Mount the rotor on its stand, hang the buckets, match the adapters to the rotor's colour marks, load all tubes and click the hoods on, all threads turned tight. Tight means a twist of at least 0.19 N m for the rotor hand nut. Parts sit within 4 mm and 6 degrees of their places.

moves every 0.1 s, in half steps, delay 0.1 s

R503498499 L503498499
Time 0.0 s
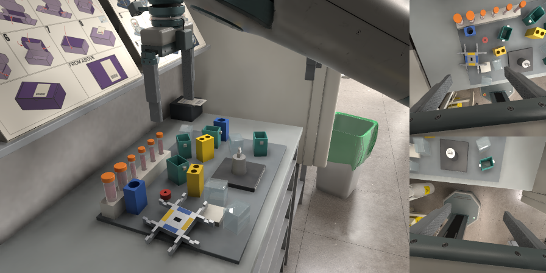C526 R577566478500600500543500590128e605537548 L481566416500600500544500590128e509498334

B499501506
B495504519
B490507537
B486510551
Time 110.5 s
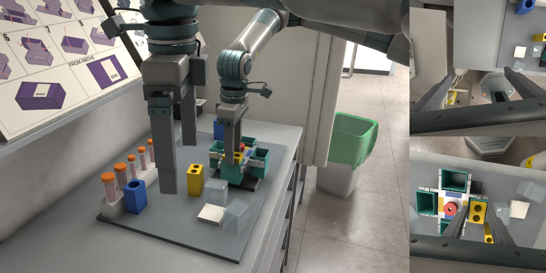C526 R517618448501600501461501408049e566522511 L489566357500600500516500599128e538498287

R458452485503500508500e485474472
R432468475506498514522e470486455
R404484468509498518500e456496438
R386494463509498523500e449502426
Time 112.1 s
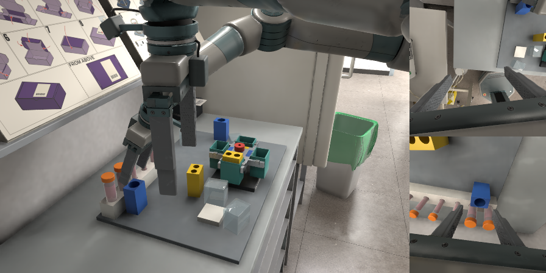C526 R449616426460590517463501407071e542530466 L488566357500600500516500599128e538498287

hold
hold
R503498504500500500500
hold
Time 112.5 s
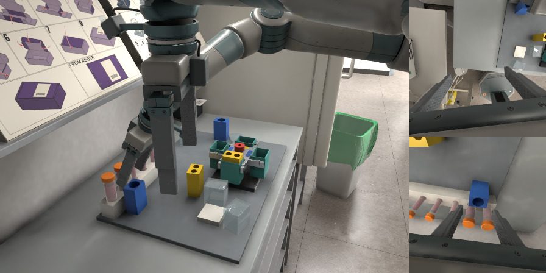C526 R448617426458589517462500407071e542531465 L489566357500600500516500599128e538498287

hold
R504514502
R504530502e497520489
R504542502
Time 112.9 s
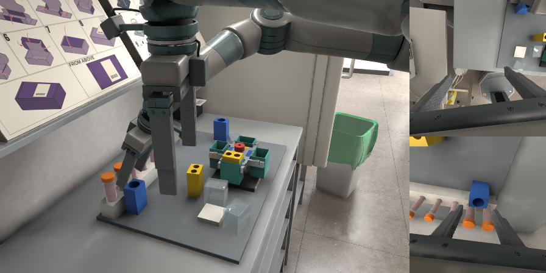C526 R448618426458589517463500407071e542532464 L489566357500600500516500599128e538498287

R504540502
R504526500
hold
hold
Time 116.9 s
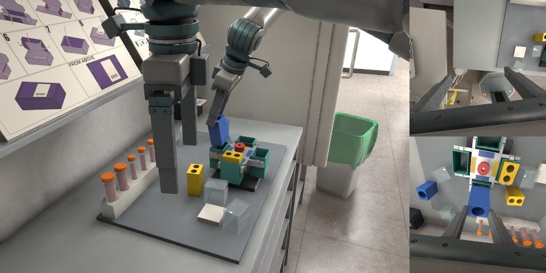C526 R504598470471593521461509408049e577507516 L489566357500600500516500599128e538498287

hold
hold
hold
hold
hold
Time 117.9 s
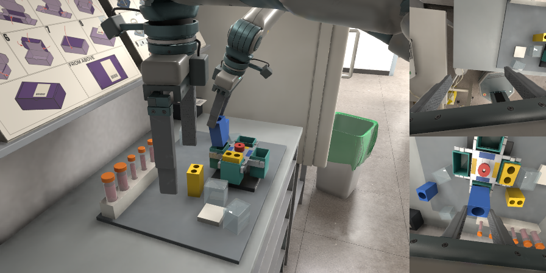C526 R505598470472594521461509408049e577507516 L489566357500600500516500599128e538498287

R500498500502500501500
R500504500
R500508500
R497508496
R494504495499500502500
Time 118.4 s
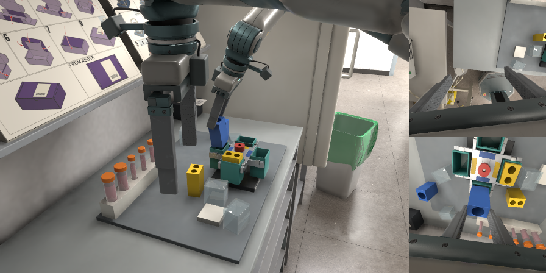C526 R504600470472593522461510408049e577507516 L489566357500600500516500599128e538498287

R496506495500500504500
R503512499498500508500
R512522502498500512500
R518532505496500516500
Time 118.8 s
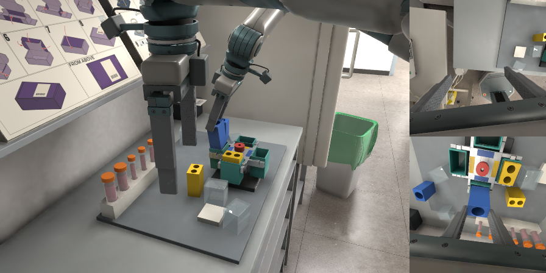C526 R504601469469593522461508408049e576508516 L489566357500600500516500599128e538498287

R518546505496500516500
R514554503496500516500
R511554501496500512500
R507546499498500508500
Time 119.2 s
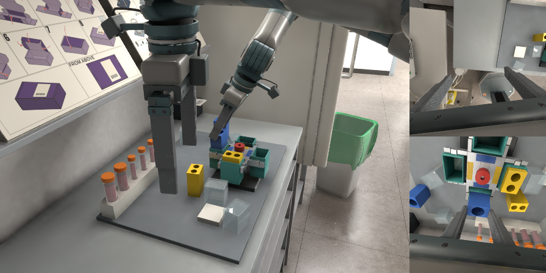C526 R506610470460589520460502408049e578514521 L489566357500600500516500599128e538498287

R505534498e494540508
R504522500e495538506
R503510499
hold
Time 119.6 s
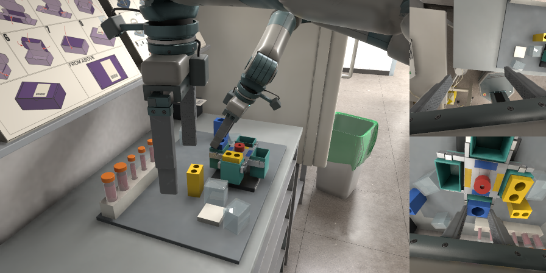C526 R507616470458589519460501408049e578521523 L489566357500600500516500599128e538498287

hold
hold
R503498499500500500514
hold
hold
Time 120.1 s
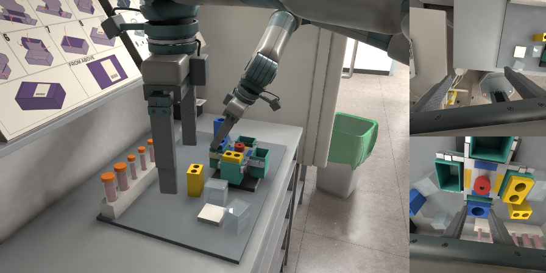C526 R506617470458589519460500408058e578523523 L489566357500600500516500599128e538498287

hold
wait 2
R500476496
R497458492497498496500
R488454476495496488500
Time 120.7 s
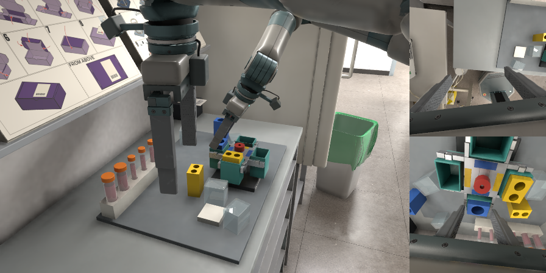C526 R506615470458589519460500408063e578522523 L489566357500600500516500599128e538498287

R477468458492494480500
R466484439490490472500
R458496429488488467509e436494433
R455502422487486464500
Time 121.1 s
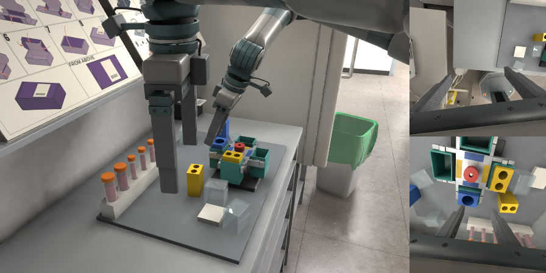C526 R502610463469594512464501407063e574518518 L489566357500600500516500599128e538498287

R456506420487486464500
R460516425488486467500
R464526431489488469500
R474536450492492476500
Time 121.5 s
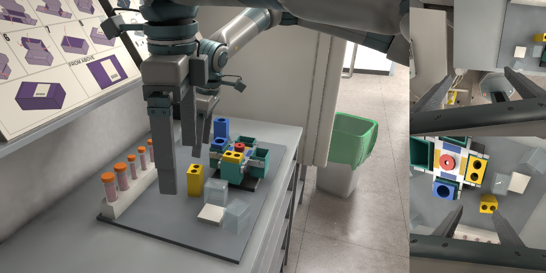C526 R493612449491600503473501404072e562520505 L488566357500600500516500599128e538498287

R484536467497494485500
R494526486
hold
R502502501499500502500
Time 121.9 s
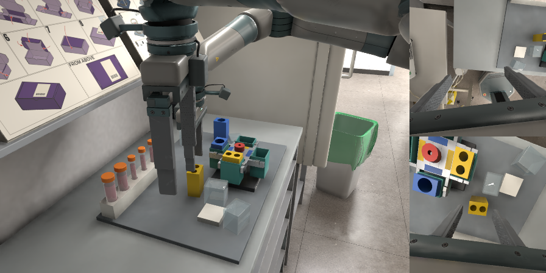C526 R490618443500600501476501403072e554527496 L488566357500600500516500599128e538498287

hold
hold
hold
hold
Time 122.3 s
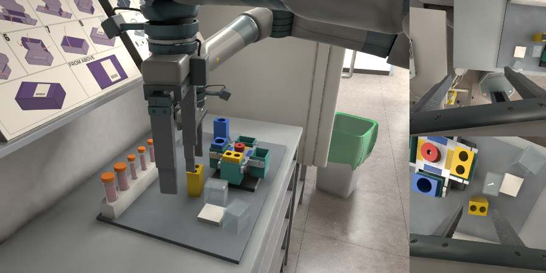C526 R490618443500600500476500403072e554527496 L489566357500600500516500599128e538498287

R504512500
R505528498498500499500
R505540498
R503538499
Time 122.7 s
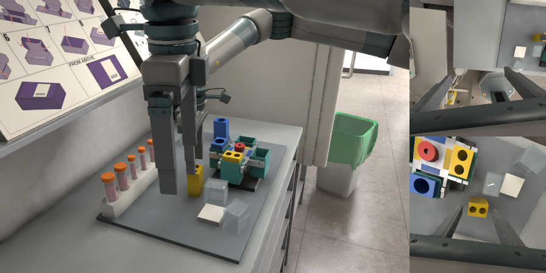C526 R490621443500600500476500403072e554529496 L489566357500600500516500599128e538498287

R502526501
hold
hold
R503498499502500501486
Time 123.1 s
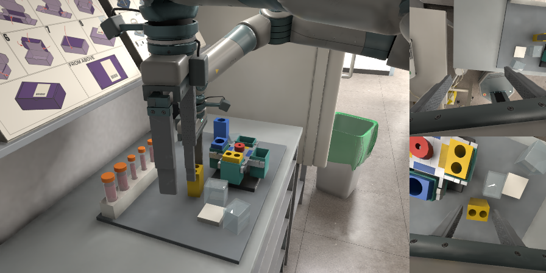C526 R490626443500600500476500403072e553532496 L488566357500600500516500599128e538498287

hold
R503498499500500500500
hold
R504498502500500500487
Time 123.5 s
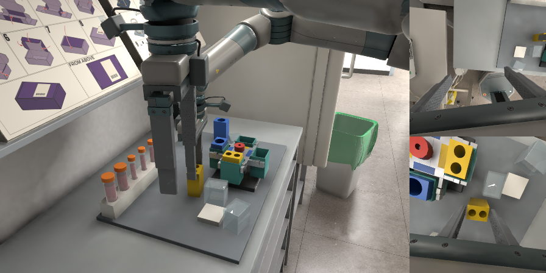C526 R490626443500600500476500403058e553532495 L489566357500600500516500599128e538498287

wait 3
R503498499500500500494
hold
hold
R502472501
R504444502500498500500
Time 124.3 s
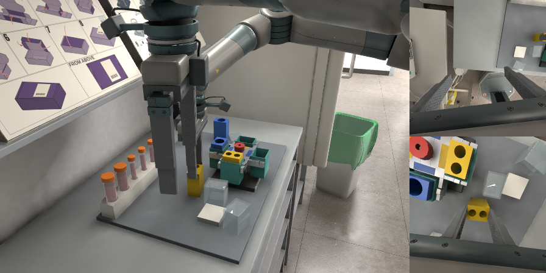C526 R490626443500600500476500403049e553532495 L489566357500600500516500599128e538498287

R508410506500494500500
R515394510498488499500e517446511
R523398517498480499500e522448518
R531412523497472496500
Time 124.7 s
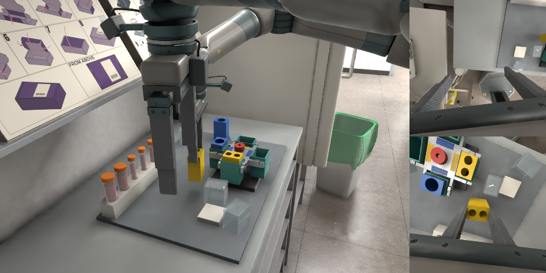C526 R491611444500600500481500402049e555525497 L489566357500600500516500599128e538498287

R537430528497464496500
R538438531497462496500
R540448532497460496500
R541456535498460495500
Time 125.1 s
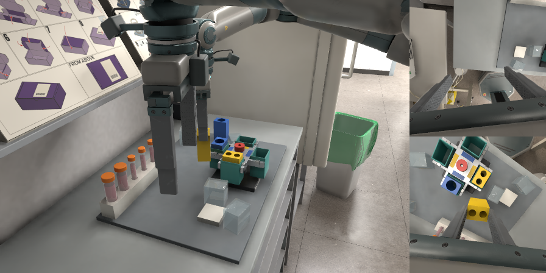C526 R497598449502600498502498400049e561518503 L489566357500600500516500599128e538498287

R543470534498458495500
R543482534498458495500
R544490537498456495500
R544494537498456495500
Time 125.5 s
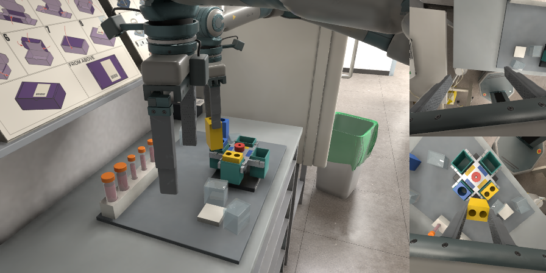C526 R505593455505600498528497404049e567517510 L489566357500600500516500599128e538498287

R544496537498456495500
R544496537500458496500
R544496537501458494500e522502523
R544496537501456494500e522502523
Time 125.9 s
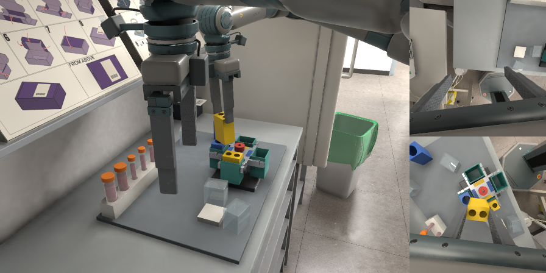C526 R512593462509600499553495415049e572518516 L489566357500600500516500599128e538498287

R544498537501456494500e522504523
R544498537501456494500e524504524
R544498537500458496500
R544500537501458494500
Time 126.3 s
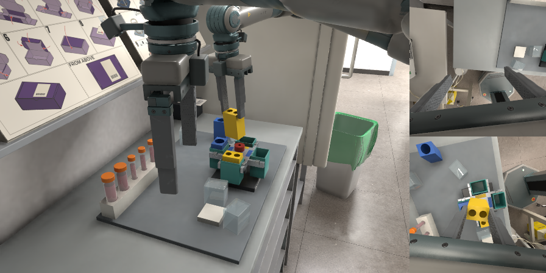C526 R520593469512599502574493433049e577518521 L489566357500600500516500599128e538498287

R541506537503458495500
R539516534503460495500
R532526526502468496500
R521532516501480498500
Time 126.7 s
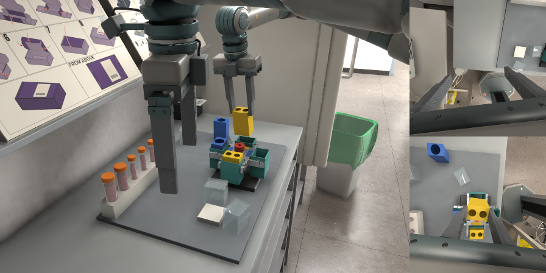C526 R527595475514599507588491454049e582520526 L489566357500600500516500599128e538498287

R511524508501490498500
hold
hold
hold
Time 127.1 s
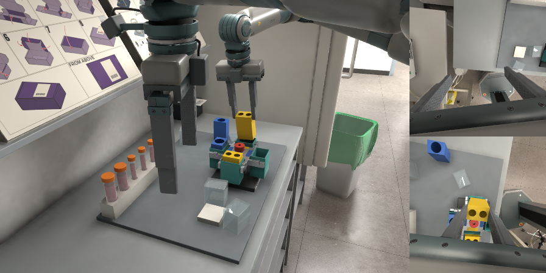C526 R528599477514599508591490460049e583522527 L488566357500600500516500599128e538498287

R501500498
R501502498499500502500
R501508498
R501510498
R497508496
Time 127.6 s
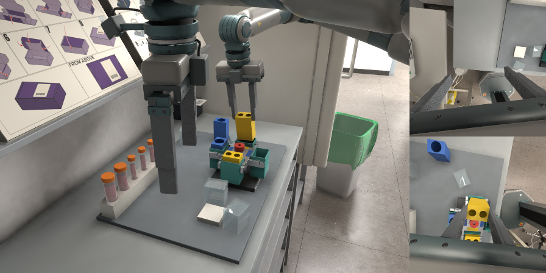C526 R528600477514599508591491460049e583523528 L489566357500600500516500599128e538498287

R494504495
R496506495498500504500
R503512499497500505500
R512522504494500511500
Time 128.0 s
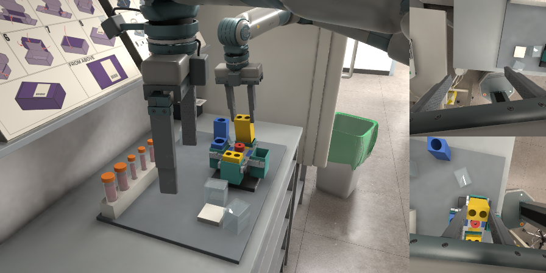C526 R527601476513599507591491460049e582524527 L489566357500600500516500599128e538498287

R517532507493500514500
R517544507490500515500
R513554505490500515500
R510554503493500510500e520526517
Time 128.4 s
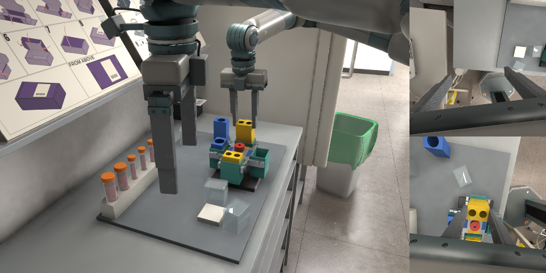C526 R529607477506600503591496460049e588528532 L489566357500600500516500599128e538498287

R506548501496500507500e509522509
R503534499
R501522498
hold
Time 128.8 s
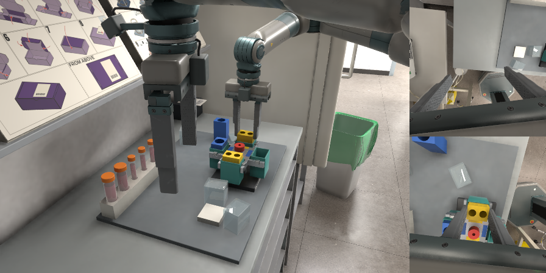C526 R530616478500600500592500460049e591532535 L489566357500600500516500599128e538498287

R503502499
hold
hold
R503498499500500500514
hold
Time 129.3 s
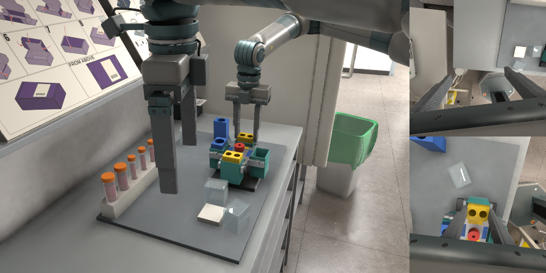C526 R530618478500600500592500460049e591533535 L489566357500600500516500599128e538498287

hold
R501498498
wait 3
R501478503
R499458511
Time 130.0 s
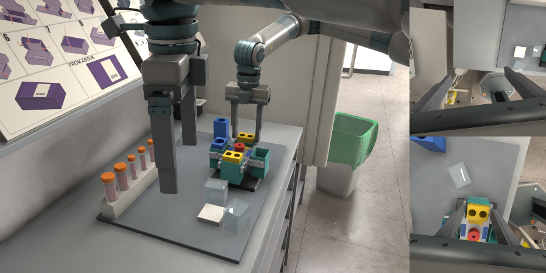C526 R530618478500600500592500460063e591533535 L489566357500600500516500599128e538498287

R490454533504498500500
R483466559508498497500
R473482585511498497500
R467494602512500495509e504498502
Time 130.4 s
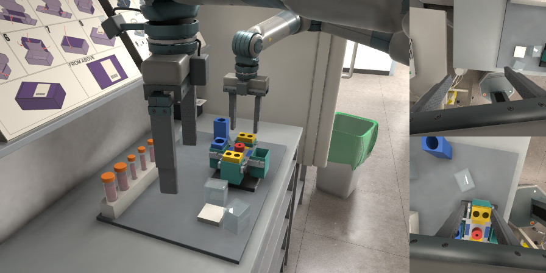C526 R528611483501600502592500461063e593531536 L489566357500600500516500599128e538498287

R465504610512500495500e498500499
R464506612513498496500e493502496
R464506612513498496500e488504494
R464508612515498497500e484508492
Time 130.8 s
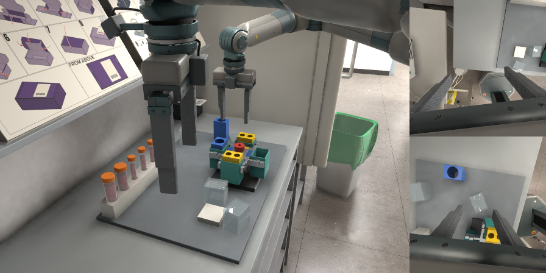C526 R522611502504600508592500461072e594531536 L489566357500600500516500599128e538498287

R464510608515498497500e477510488
R466512600513498498500e477512488
R474520576510498498500e475512487
R485526551507500499500
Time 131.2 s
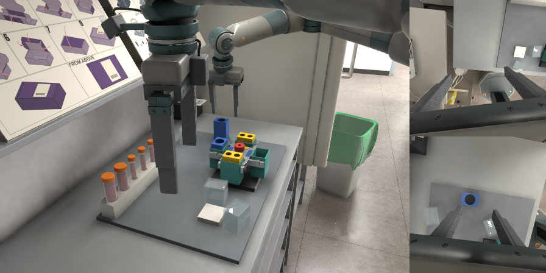C526 R515614522507598516593500462072e592532535 L489566357500600500516500599128e538498287

R494520524
hold
hold
R502498496502500501500
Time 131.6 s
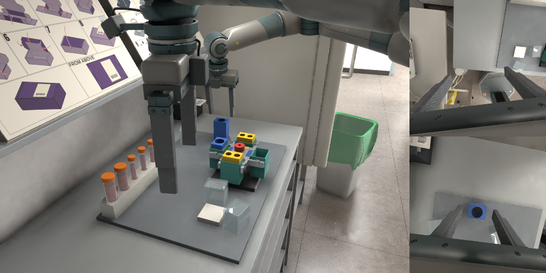C526 R513617529508598519593500462072e590534534 L489566357500600500516500599128e538498287

hold
R501500498
R501514498
R502528496
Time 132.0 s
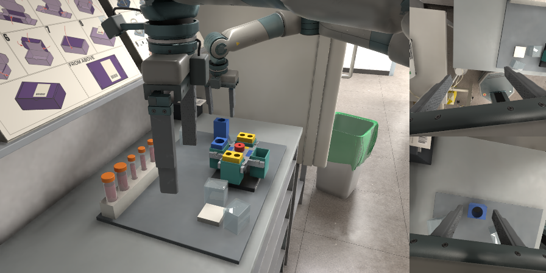C526 R513618529507598519593500462072e590534534 L489566357500600500516500599128e538498287

R504538497501500498500
R504538497
R501526498
hold
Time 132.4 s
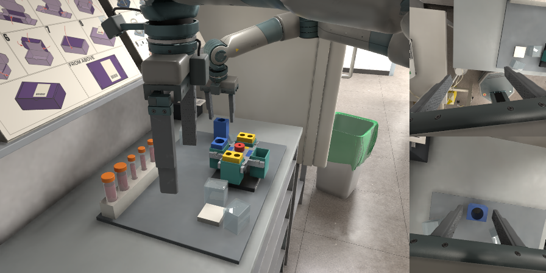C526 R513624529508598519593500462072e589536534 L489566357500600500516500599128e538498287

hold
R504498497502500501486
hold
hold
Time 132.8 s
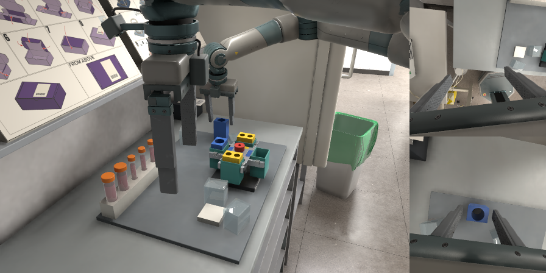C526 R513625529508598520593500462060e589537534 L489566357500600500516500599128e538498287

hold
R503496499500500500487
hold
hold
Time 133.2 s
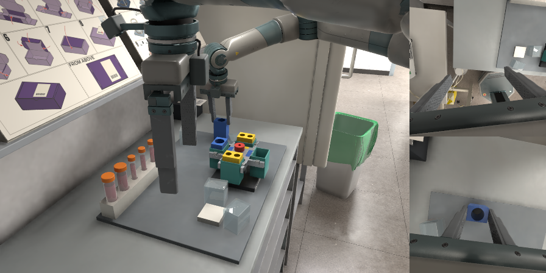C526 R513626529508598520593500462049e589537534 L489566357500600500516500599128e538498287

hold
R502496496500500500494
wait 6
R504470493500498500500
R506444485500494500500
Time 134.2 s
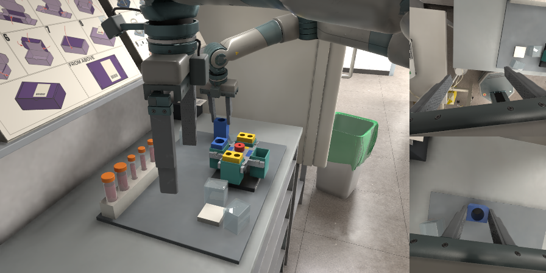C526 R513625529508598520593500462049e589537534 L489566357500600500516500599128e538498287

R511422470500484500500
R519418456501474498500
R523420442502466496500
R526426437502462496500e505458496
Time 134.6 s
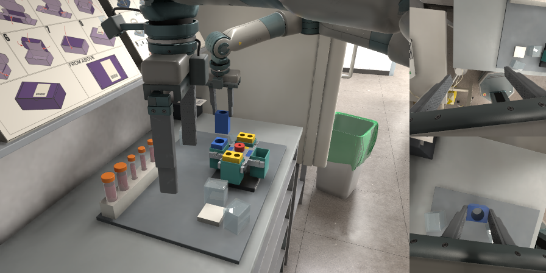C526 R514614524506598521595500470049e591532535 L489566357500600500516500599128e538498287

R526438433504460497500e501462494
R527450431504458497500
R528456429505458496500
R529460427505456496500
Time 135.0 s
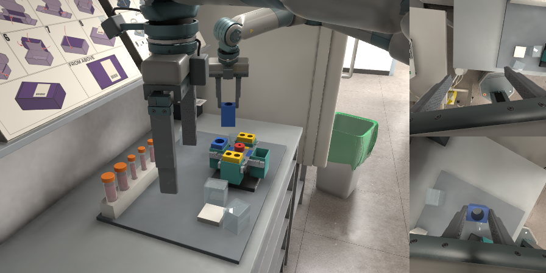C526 R519603513502597524600499495049e593526535 L489566357500600500516500599128e538498287

R527460426504456497500
R529462427504456497500
R529462427504458497500
R527468426504456497500
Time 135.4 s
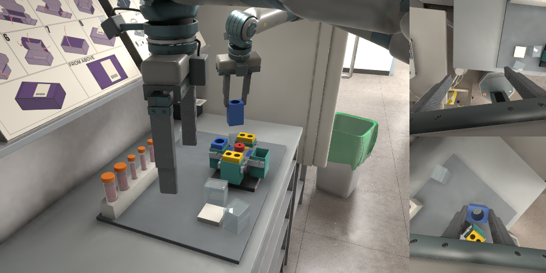C526 R523596500497596527598497522049e593522534 L489566357500600500516500599128e538498287

R528478424504456497500
R528488424504456497500e482482484
R528494424503456499500e479482480
R529496423504454500500
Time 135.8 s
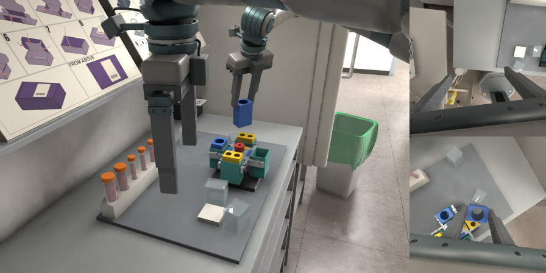C526 R528592487490596528588495548049e591518532 L489566357500600500516500599128e538498287

R529498423504454500500
R529500423504454500500
R527502422504454500500
R527504422504456500500
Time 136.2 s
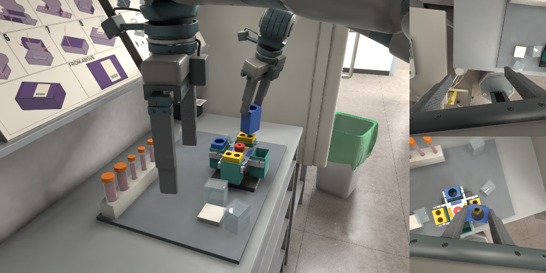C526 R532592473482595527571493570049e587516528 L489566357500600500516500599128e538498287

R528508424502456501500
R526512428502458501500e467496472
R523524444502466501500
R516530461502478501500
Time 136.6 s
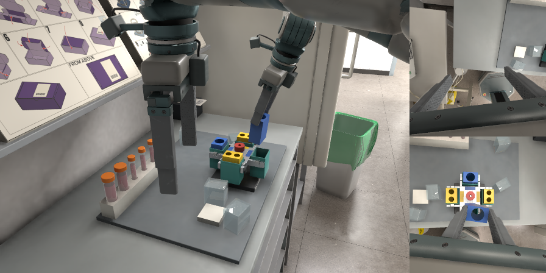C526 R537594460475594523549492587049e581515523 L489566357500600500516500599128e538498287

R510524481
R505512491500496500500
R504502497
hold
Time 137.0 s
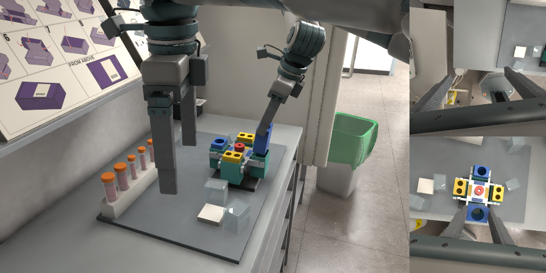C526 R538598455472594521540491591049e578516521 L488566357500600500516500599128e538498287

hold
hold
hold
R502498501
hold
R502498501
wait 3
R502500501
R502506501
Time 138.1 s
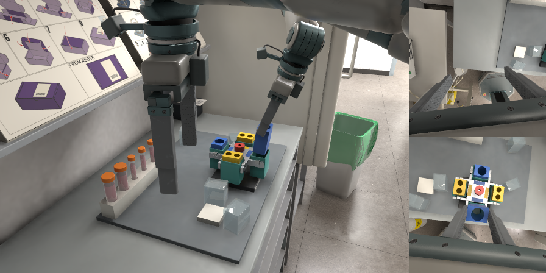C526 R538598455472594521540491591049e578516521 L489566357500600500516500599128e538498287

R503512499
R504510493
R506506489
R504506493498500499500
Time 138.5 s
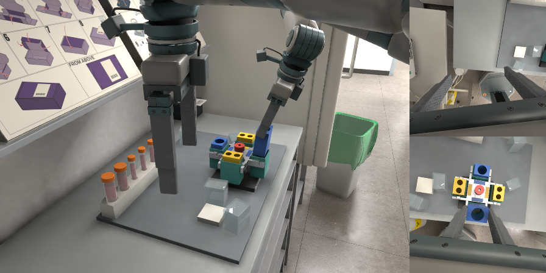C526 R538600455472594521540491591049e577518521 L489566357500600500516500599128e538498287

R502512501495500497500
R498522508489500494500
R495534513486500493500
R495546513484500492500
